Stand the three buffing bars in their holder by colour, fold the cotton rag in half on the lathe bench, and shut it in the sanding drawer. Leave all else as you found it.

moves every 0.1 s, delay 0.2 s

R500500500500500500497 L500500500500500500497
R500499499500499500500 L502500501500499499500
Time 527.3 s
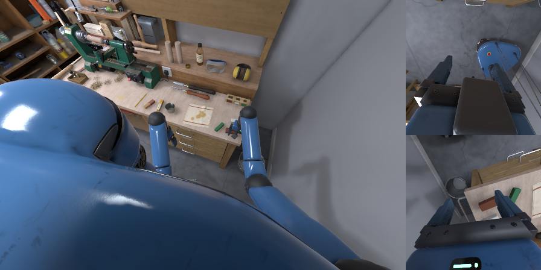C561 R556689348500600500411500546094e556641269 L450690341500600500589500454094e461655265

R500498498500497499494 L505500502500497499494
R501498497501493498500 L510501504501494498500
R501497495501490497492 L515501506501490496500
R502497493501487496500 L520501508501487494500
R502496493502484496500 L524501509501485493495
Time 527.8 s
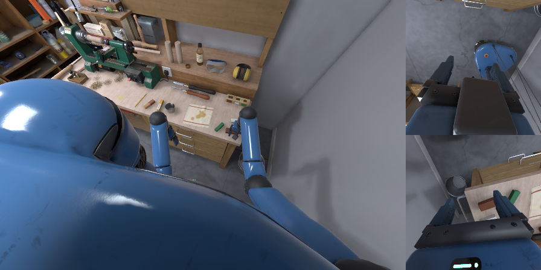C561 R556688346503600501407502537085e555642267 L454691343504600501593497463088e461655266

R502495492502482495500 L526500510501483493500
R502495492501482495495 L526499511500483493497
R502495492501483495500 L526498511499484492500
R502496492500483495497 L526497510499484492497
R502495492500483494500 L526496510498484492500
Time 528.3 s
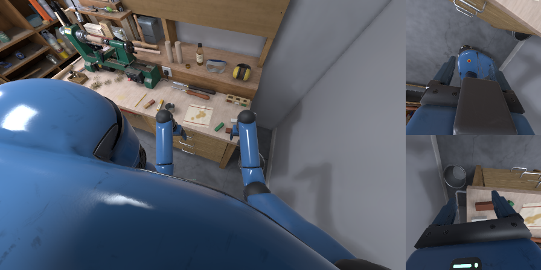C561 R557685342511599506401510505080e554646261 L468691348516599504599484493080e460655269

R502495492500483494497 L526495510497484491500
R502495492500483494500 L526494510496484491500
R502495492500483494497 L526493510496484492495
R502495492500483494500 L525493510495484492500
R502495492499483494500 L525492509494485492497
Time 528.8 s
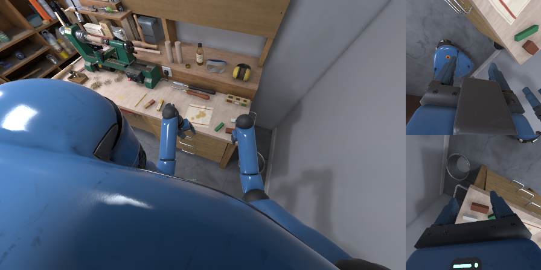C561 R558683338519598511406521473071e553648255 L482688354529596505592470525072e460655274

R502495492499483493500 L526491510494485492500
R502495492499483493495 L526490510493485492500
R502495492498483493500 L525489509492485492500
R502495492498483493497 L525489509492486492497
R501495491498484493500 L525488509492486492500
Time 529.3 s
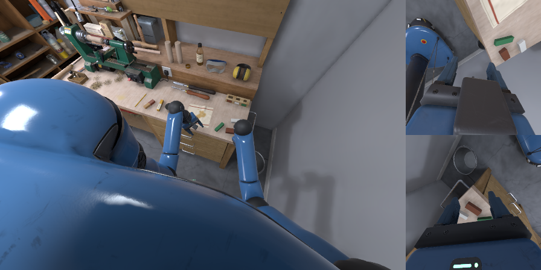C561 R559680334526595517424531443066e553650249 L497683359542591503576463554069e462654282

R501495492498484493497 L525487509491486492500
R502495492498483492500 L524486509490487492500
R502495492498483492497 L524486509489487493500
R502495492498484492500 L524485509488488493500
R502494492497485492500 L524484509488488493500
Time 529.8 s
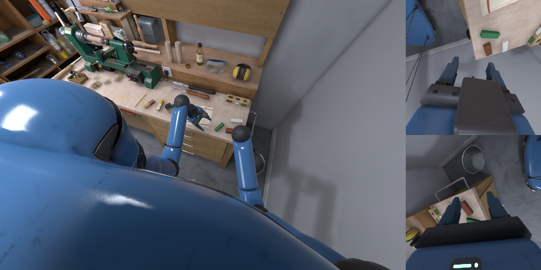C561 R560677329533591523451538421057e553652242 L510676364554584500553467578066e464652291

R502494492497485492500 L524484508488488494500
R502494492497484491497 L524483508487489494500
R502495491497484491500 L524482508487489495500
R502495492496485491500 L523481508487489495500
R502495492496485491500 L521482507488490495500
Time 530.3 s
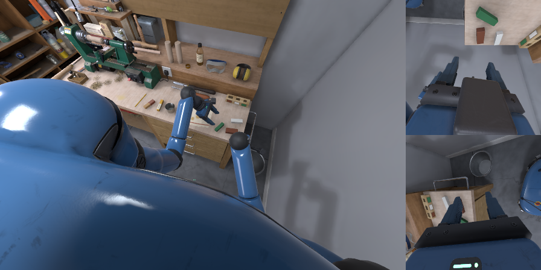C561 R561674324541586530487538408054e553654235 L525666370564576492529485595066e468649301

R501494492496485491500 L517485507489492496500
R502494492496485490500 L513488505492495497500
R502495492496485490500 L508492502495497498500
R501494491496485490500 L504496501497498499500
R501494491495486490500
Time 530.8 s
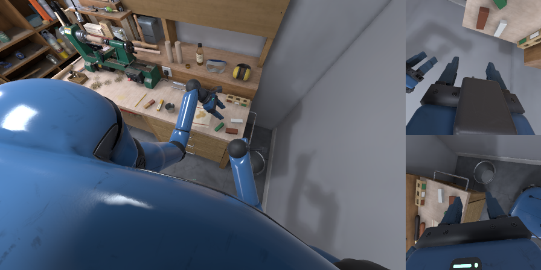C561 R562671319547581536520529407054e554655228 L533659372570571488517500599066e471646307

R502495492495486490500
R502494492495486490500
R502494492495486490500
R502494492495487489500
R501495492495488490500
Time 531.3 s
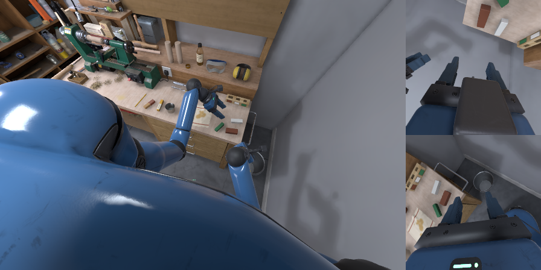C561 R563668315551576541547516413054e556655221 L533659372570571488517500599066e471646308

R501495493496489491500
R501496495497492493500
R501498496498495495500
R500499498499497497500
R500499499499499499500
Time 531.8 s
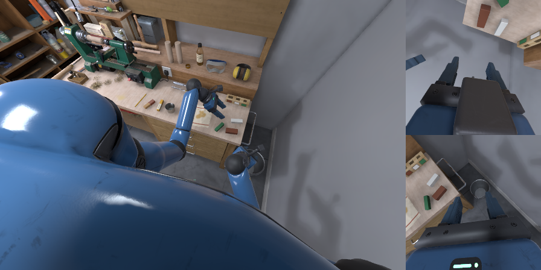C561 R564666312554571545563501422054e558655217 L533659372570571488517500599066e471646308

hold
hold
R500500500
R500502500 L500501500
R500507500e500507500 L500506500e500507500
R500513500e500515500 L500513500e500515500
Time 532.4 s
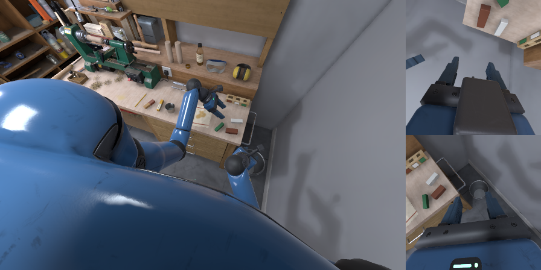C561 R564666312555571545564500423054e558655216 L533659373570571488517500599066e471646308

R500519500e500520500 L500519500e500520499
R500524500e501520498 L500524500e500521498
R500525500e501520497 L500526500e500521498
R500522500e500520499 L500522500e500520499
R500520500e500520500 L500519499e500520500
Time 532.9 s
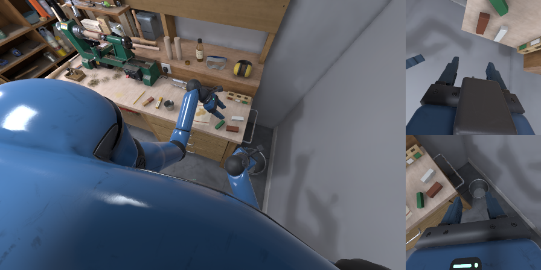C561 R564667312555571545564500423054e558655216 L533661372570571488517500599066e471646307

R500519500e500520500 L500519499e500520500
R500519500e500520500 L500520500e500520500
R500519500e500520500 L500519500e500520500
R500519500e500520500 L500518500e500520500
R500519500e500520500 L500519500e500520500
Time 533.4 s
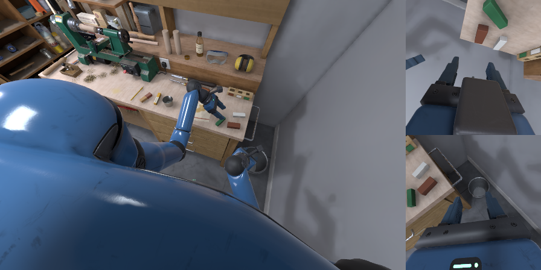C561 R564667312555571545564500423054e558655216 L533661372570571488517500599066e471646307

R500520499e500520499 L500520500e500520500
R500520499e500520499 L500520500e500520500
R500518500e500520500 L500518500e500520500
R500513500e499520503 L500513500e501519502
R500506500e499513502 L500506500e501512502
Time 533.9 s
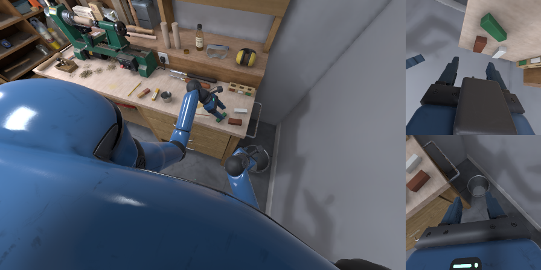C561 R564667312555571545564500423054e558655216 L533661372570571488517500599066e471646307

hold
hold
hold
hold
L501501500
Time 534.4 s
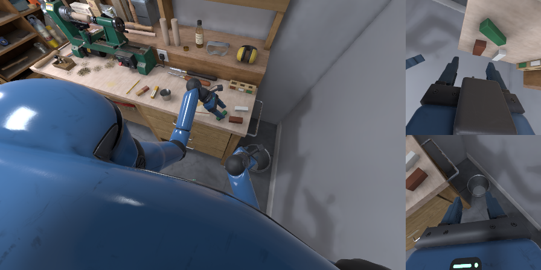C561 R564665312555571545564500423054e558655217 L533659372570571488517500599066e471646308

L505502501
L510504502
L517507504
L522509505
L525510506501499500500
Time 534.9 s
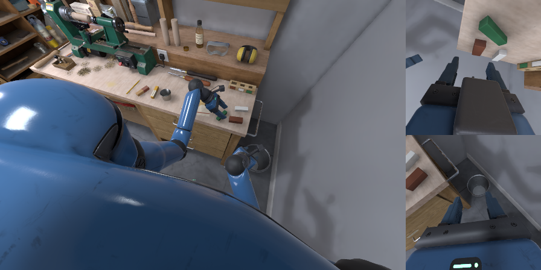C561 R564665312555571545564500423054e558655217 L537661373570571488517500599066e473645309

L524510505
L518508504
L512504503
L506501501
hold
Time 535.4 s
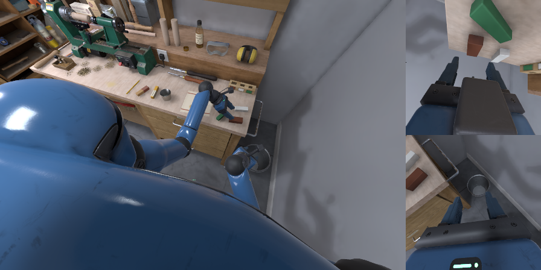C561 R564665312555571545564500423054e558655216 L548666376570571489516500599066e477643311

L500500500
hold
L500501500
L500505499
L500510498
L501516497
L501521497
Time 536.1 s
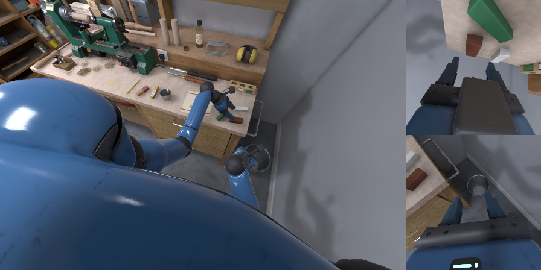C561 R564665312555571545564500423054e558655216 L549667376570571489516500599066e477644310

L500522498
L500520499
L500515499
L500509499
hold
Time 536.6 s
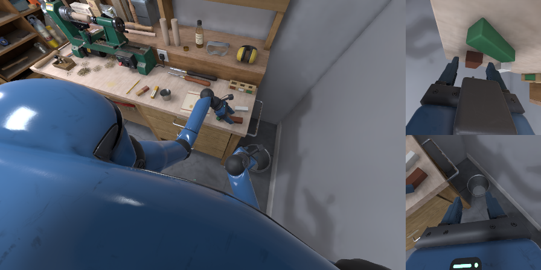C561 R564665312555571545564500423054e558655216 L549679375570571489516500599066e477645308

hold
L500500500500500500460
L500500500500500500460
L500500501500500500460
hold
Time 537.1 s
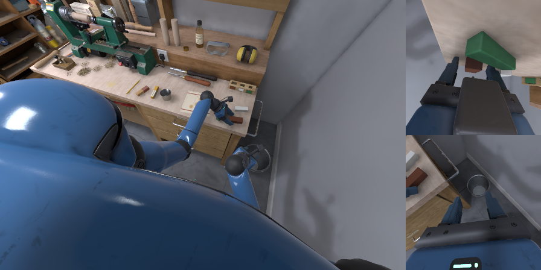C561 R564665312555571545564500423054e558655217 L549680375570571489516500599066e477645308

L500500501500500500460
L500500500500500500460
L500500500500500500490
L500500500500500500490
L500500500500500500490
hold
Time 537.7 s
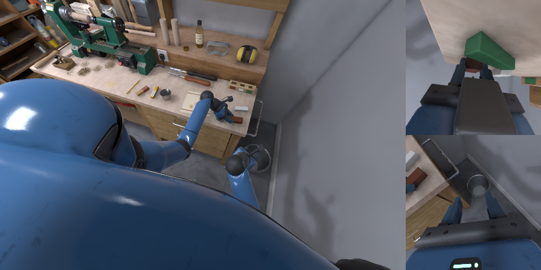C561 R564665312555571545564500423054e558655217 L549680375570571489516500599035e477645308

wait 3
R505499497 L500495500
R512497494 L500489500
R521494489 L500481499501501501500
R528492485 L501476499502502501500
R533490482 L502476499505503501500
R534490482 L502479499508505502500
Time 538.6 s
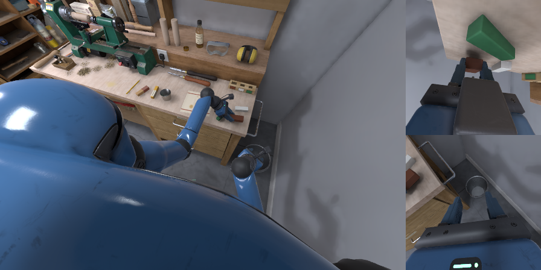C561 R572663308554571545564500423054e559654210 L549673375569572489517499598035e477644309

R528492485 L502485499510507503500
R520494490 L503490499512509503500
R511496494500500500500 L504493499513510504500
R504498498 L504495499514510504500
L504495499514510504500
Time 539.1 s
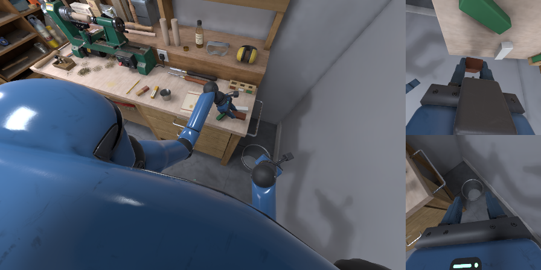C561 R586659301554571545564500423054e557653202 L551665374563577495532480593035e480644309

L504495498514510504500
L503495499514510505500
L503495498514510505500
L504495499513510505500
L504495499513510505500
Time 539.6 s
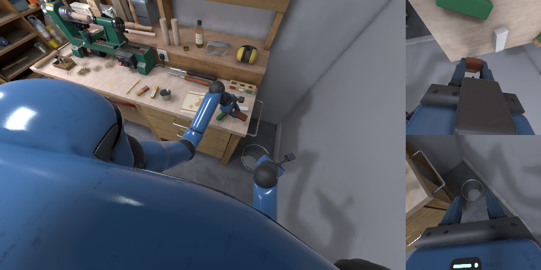C561 R586659301554571545564500423054e557653202 L553663373556583505551461577035e482644307

L504494499513510505500
L504494498514511505500
L503494499514511506500
L504494499513510506500
L504495499512510506500
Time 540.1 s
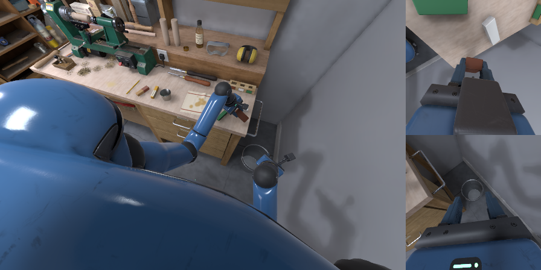C561 R586659301554571545564500423054e557653202 L555660373549586516569450552035e485644305

L504495499513511506500
L504494499513511506500
L504494498513510506500
L504493499513510506500
L504493499512511507500
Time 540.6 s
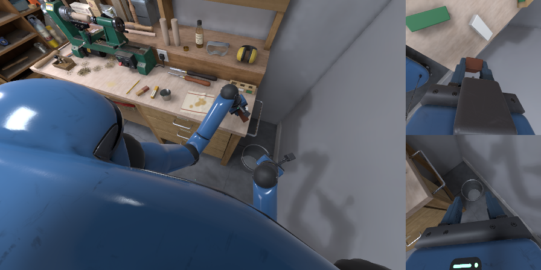C561 R586659301554571545564500423054e557653202 L557657372543586528583450524035e487645302

L504494499512510507500
L504494499513510507500
L504494499513510507500
L505493499512510508500
L504493499512510508500
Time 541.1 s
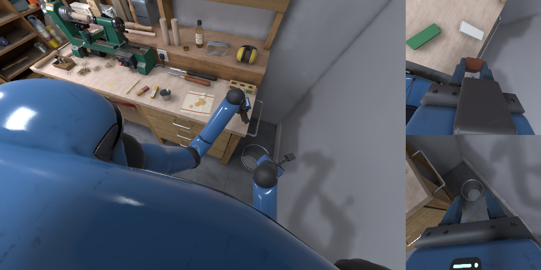C561 R586659301554571545564500423054e557653202 L559654372539583541591460496035e488645299

L504493499512510508500
L504493498512510508500
L505493498513510508500
L504493499513509509500
L504493499512509509500
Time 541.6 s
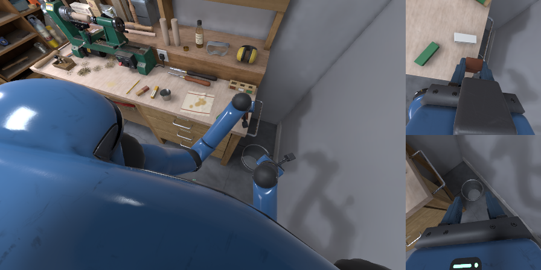C561 R586659301554571545564500423054e557653202 L562650371534577554593481468035e490646296

L504494499510508508500
L503495499509506506500
L502496499507504504500
L502497499504503503500
L501498500
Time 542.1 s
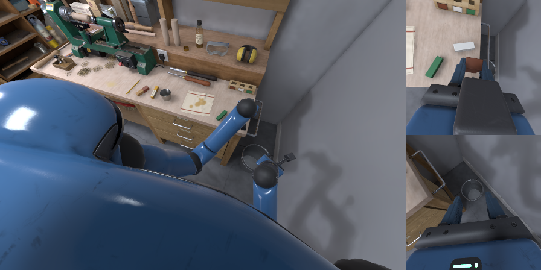C561 R586659301554571545564500423054e557653202 L564648371532571562590498456035e490647293

hold
hold
B501501501
B506506502
R500500500 B512513504
L499501502500500500500 B519519506
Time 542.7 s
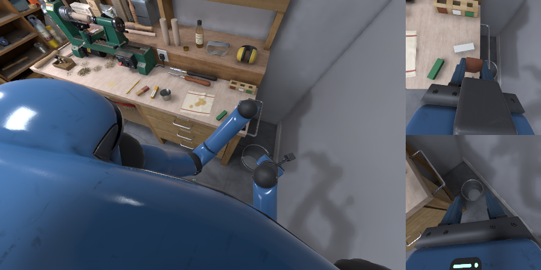C561 R586659301554571545564500423054e556653204 L564647372532571563589500455035e490647294

B524524508
L499501503 B529530510
B532534511
B535536512
B536537513
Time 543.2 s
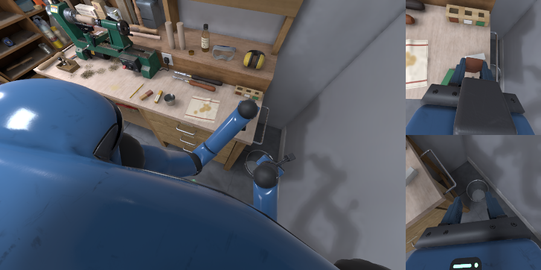C561 R586660301554571545564500423054e556653205 L564647371532571563589500455035e489647296

B537538513
B537538512
B535536512
B531532511
B528528510
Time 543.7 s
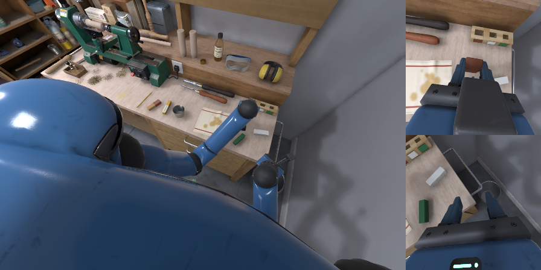C561 R586660300554571545564500423054e557653202 L564647371532571563589500455035e491646292

B523524508
B517518506
B511512504
B506505502
hold
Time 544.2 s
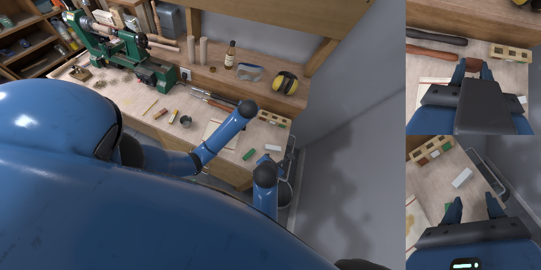C561 R586660300554571545564500423054e557653201 L564648371532571562589500455035e491646292

hold
hold
hold
hold
L505500500
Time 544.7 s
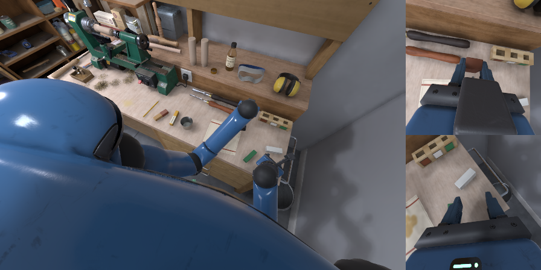C561 R586659301554571545564500423054e556653203 L564647371532571563589500455035e490647293

L512499499
L521499498
L528500497
L537500497
L543500498
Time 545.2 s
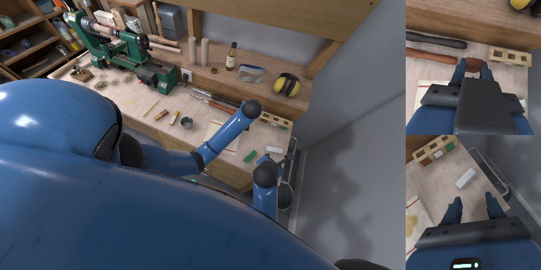C561 R586659301554571545564500423054e557653203 L571647371532571563589500455035e496644294

L543501500
L539503503500500499500
L532506507
L525509511
L517511513
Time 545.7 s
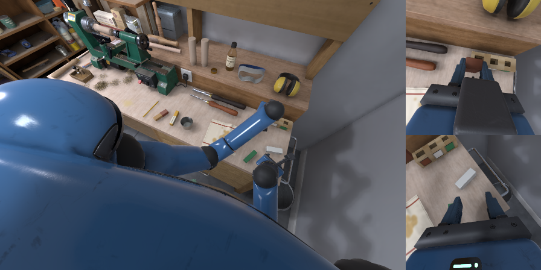C561 R586660301554571545564500423054e557653202 L593649371532571563589500455035e510635298

L510510513
L505508510
L503505507
hold
L500500501
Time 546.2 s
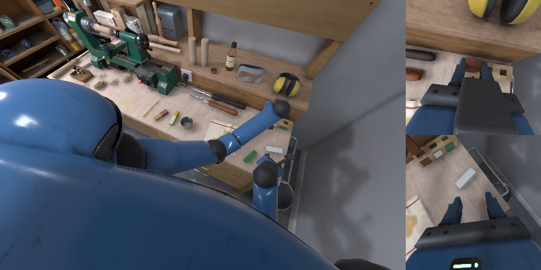C561 R586660301554571545564500423054e557653202 L600654377532571563589500455035e514630301

hold
hold
hold
L500501500500499500500
L501504499
L501505499
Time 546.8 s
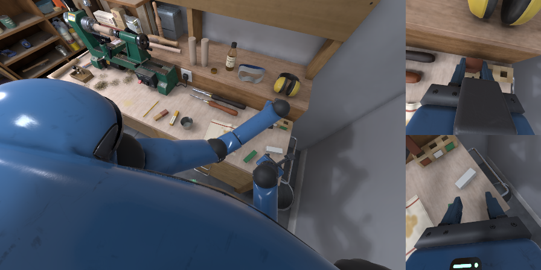C561 R586659301554571545564500423054e557653202 L601655378532571563590500456035e515630302

L500505500
L499505500
L499505500
L500505499
L500505499
